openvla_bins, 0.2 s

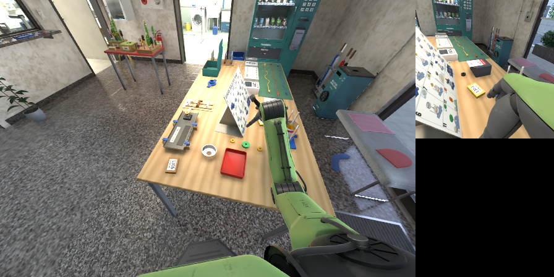R 244 -90 690, -26 33 91, 81 -44 39, 72, tips 15 -13 123, 15 104 124, 6 44 74, -10 40 66. Base. Head -8 48. Camera 653, 0 -67 -74

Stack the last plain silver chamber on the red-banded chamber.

93 142 130 129 111 108 187 128 128 128 128 128 128 128 128 128 128 128 128 128 128 128 128 128
